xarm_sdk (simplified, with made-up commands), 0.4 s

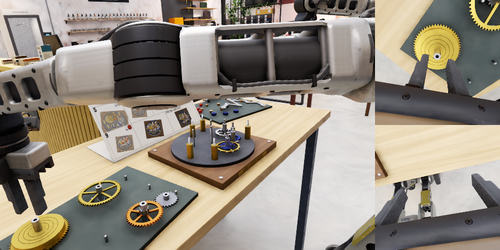R 345 -274 211, 0 0 -100, 0 -100 0, 110. L 512 559 84, 0 0 -100, -82 -57 0, 30. Base. Camera 33 614 363, 66 -66 -36, -73 -68 -7
right.set_servo_cartesian([345.1, -274.0, 210.7, -179.9, 0.0, -0.1])
right.set_gripper_position(850)
left.set_servo_cartesian([511.9, 559.3, 83.7, 179.9, 0.0, -54.9])
left.set_gripper_position(233)
base.move(0.0, 0.0, 0.0)

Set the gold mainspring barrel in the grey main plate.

right.set_servo_cartesian([344.8, -273.9, 210.5, -179.9, 0.0, -0.1])
left.set_servo_cartesian([511.9, 559.3, 66.3, 180.0, 0.0, -54.9])
